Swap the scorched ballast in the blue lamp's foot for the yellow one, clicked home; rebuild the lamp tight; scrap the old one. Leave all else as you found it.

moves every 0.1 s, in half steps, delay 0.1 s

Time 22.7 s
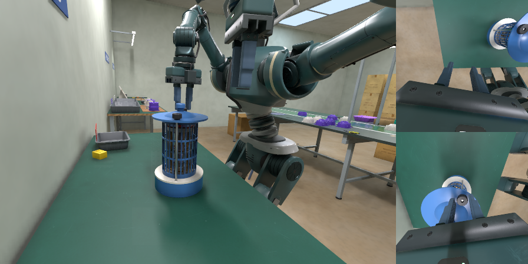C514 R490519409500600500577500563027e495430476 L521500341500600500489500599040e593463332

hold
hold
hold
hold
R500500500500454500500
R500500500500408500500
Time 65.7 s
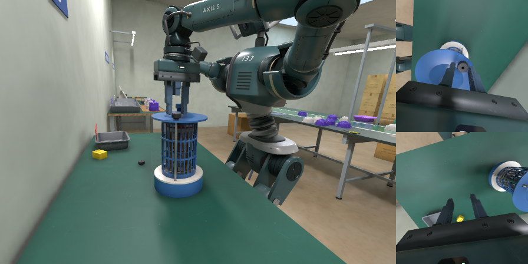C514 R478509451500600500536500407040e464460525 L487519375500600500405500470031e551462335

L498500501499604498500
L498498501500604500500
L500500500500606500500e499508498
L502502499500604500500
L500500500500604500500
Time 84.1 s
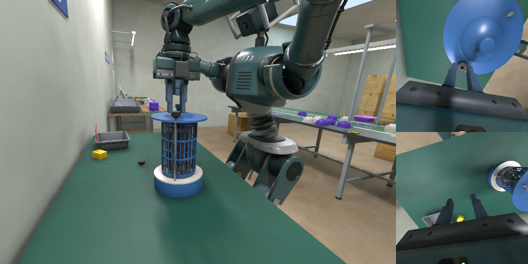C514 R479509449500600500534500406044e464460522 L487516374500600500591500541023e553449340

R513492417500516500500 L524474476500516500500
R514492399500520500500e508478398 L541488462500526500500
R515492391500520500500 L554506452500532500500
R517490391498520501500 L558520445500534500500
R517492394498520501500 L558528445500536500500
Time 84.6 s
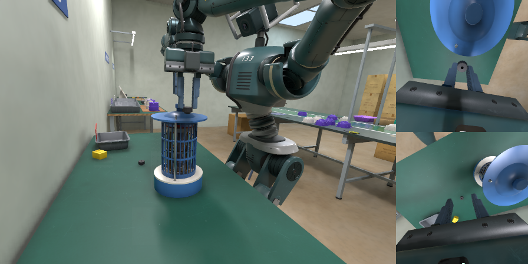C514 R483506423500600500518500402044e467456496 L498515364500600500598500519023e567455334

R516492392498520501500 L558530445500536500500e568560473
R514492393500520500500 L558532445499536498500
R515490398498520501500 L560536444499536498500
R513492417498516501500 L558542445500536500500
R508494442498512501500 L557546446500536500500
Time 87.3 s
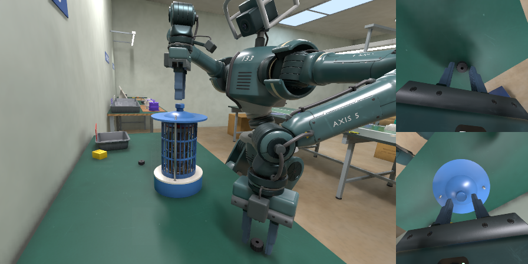C514 R488511392500600500494500400044e479460467 L536578329500600500583499445036e601487331

R500530500500502500460 L500494500
R500518500500500500460 L500472500
R500506500500500500460 L500446500
L498422501500502500500
L498402504500504500500
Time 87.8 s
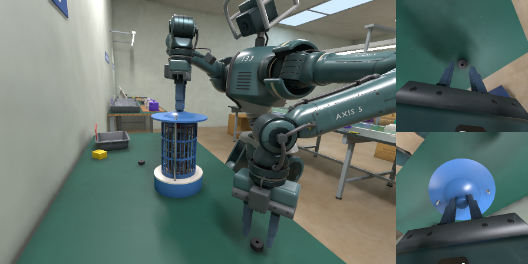C514 R489516392500600500493500400027e478462467 L536569329500600500583500445036e606487333

L498394504500508500500
L495394507500510500500
L491396508499514498500
L486396511499518498500
L481396515499522498500
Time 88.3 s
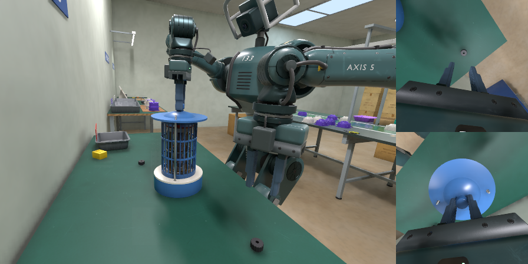C514 R489516392500600500493500400027e478462467 L533541331500600499578500437036e608487333

L477400519500528500504
L474412521502532499500
L470424524500536497500
L469438525499536498500
L470452524500536500500
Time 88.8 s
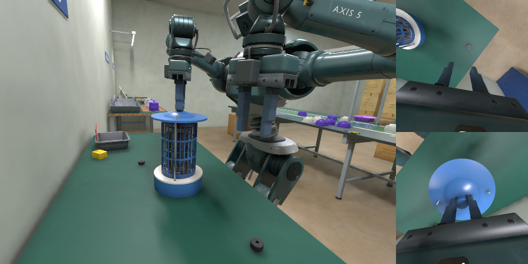C514 R489516392500600500493500400027e478462467 L526517337500600500557500418040e597481330

L472464523500534500500
L475474520500528500500
L486486511500518500500
hold
hold
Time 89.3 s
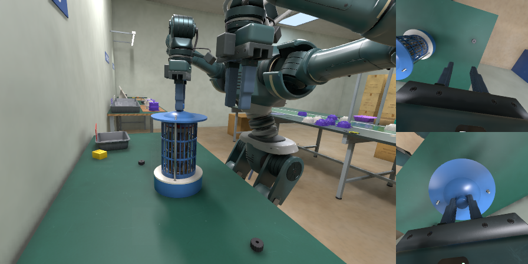C514 R489516392500600500493500400027e478462467 L520509341500600500535500406040e590477329

hold
hold
R500474500
R500448503
R499438521e502462519 L500500500
R497442544
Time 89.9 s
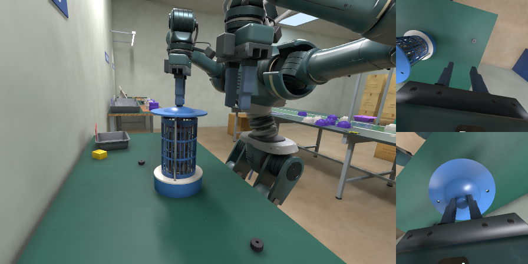C514 R489509393500600500493500400027e479457468 L520509341500600500535500406040e590478329

R492460570
R490480593
R490496603
R490506606502500499500
R489516604
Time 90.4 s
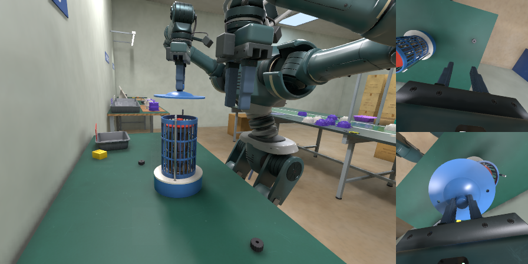C514 R486502415499600499493499400027e469453491 L520509341500600500535500406040e590478329

R489520604e477506598
R490524603502500499500e484508601
R490528603
R489534598
R490542596
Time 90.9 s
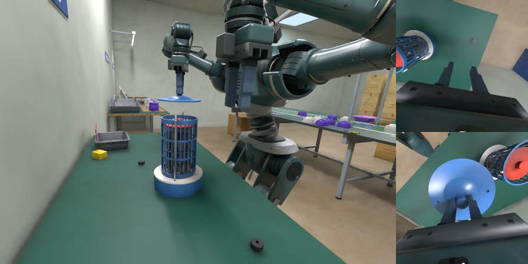C514 R483509443499600499493499400027e465457518 L520509341500600500535500406040e590478329

R490552590
R493560583502500499500
R493568575e512538575
R493576567e514542568
R494584559e514548558
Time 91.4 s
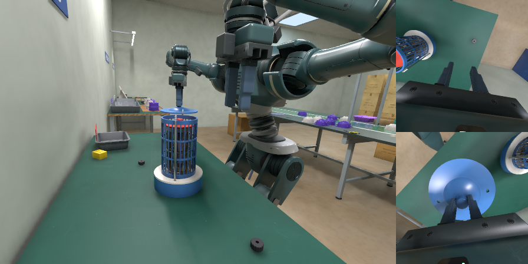C514 R480525465500600500493500400027e467468541 L520509341500600500535500406040e590478329

R496590552e513550548
R497592541e510544535
R498596530
R498598522
R498600517
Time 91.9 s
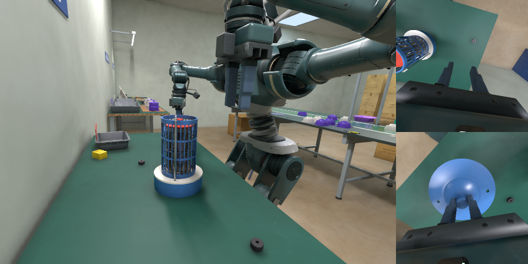C514 R479551477500600500493500400027e469481550 L520509341500600500535500406040e590477329

R499592511
R501580504
R501556502
R501532502e497510493
R500514500
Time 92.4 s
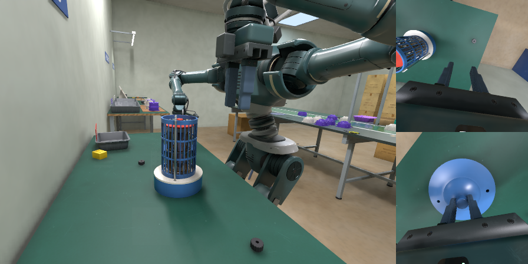C514 R479572479500600500493500400027e468490548 L520509341500600500535500406040e590477329

hold
hold
R500502500500498500513
hold
R500502500
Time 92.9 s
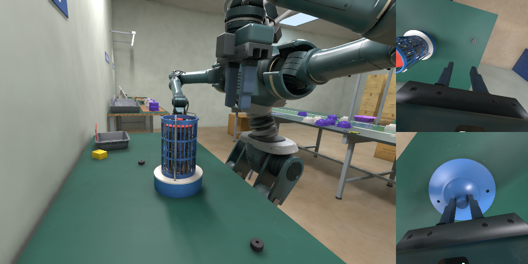C514 R479573479500600500494500400039e468490548 L520509341500600500535500406040e590478329

hold
R500494500
R500472500
R499442498
R499416498
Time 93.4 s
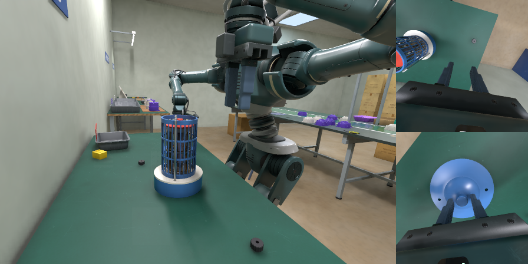C514 R479567479500600500494500400040e469487549 L520509341500600500535500406040e590478329

R499398496500502500500
R500392490
R499392483e501444494
R497394474e496442483
R495394465e493444472
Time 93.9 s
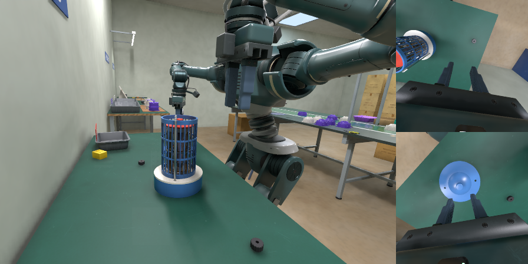C514 R479538475499600500493500400040e470474549 L520509341500600500535500406040e590478329

R495402453
R494410438
R491428422
R490444408
R491468399e484470400
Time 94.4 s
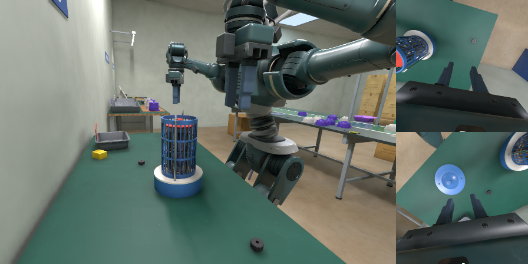C514 R477516457500600500493500400040e465462531 L520509341500600500535500406040e590477329

R491484394e489478394
R493494390e493488393
R498498389e500494392
R505502391
R512502390
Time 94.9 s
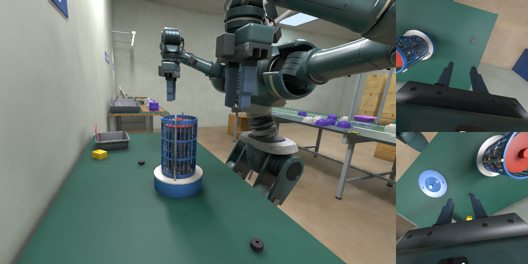C514 R476513428501600501493501400040e464458502 L520509341500600500535500406040e590478329

R519500390
R527500393
R535500397
R537500403
R535500423
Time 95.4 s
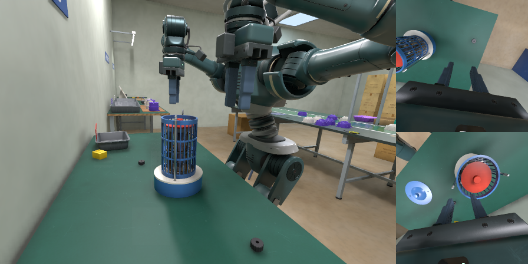C514 R485513399501600501493501400040e474460473 L520509341500600500535500406040e590478329

R529500446
R514500473
R504502492498500501500
R499502498
hold
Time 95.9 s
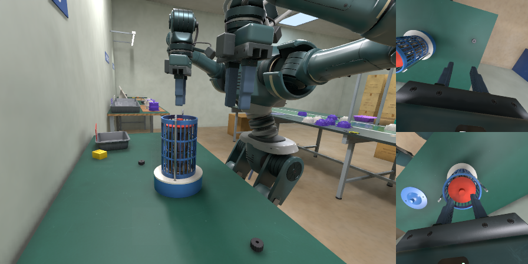C514 R489513392500600500493500400040e479461466 L520509341500600500535500406040e590478329

hold
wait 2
R498520501
R498540501
R501548502500498500500
R500544500
